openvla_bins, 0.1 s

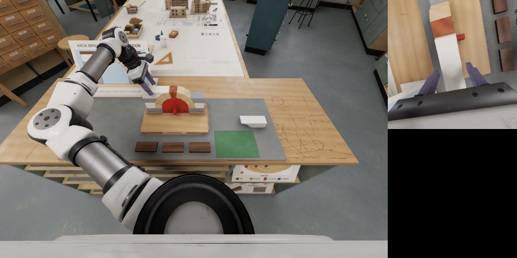R -199 -195 690, 34 53 77, 1 82 -57, 64. Base. Head 0 55. Camera 633, 0 -57 -82

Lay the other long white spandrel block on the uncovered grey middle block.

143 126 121 128 126 129 158 128 128 128 128 128
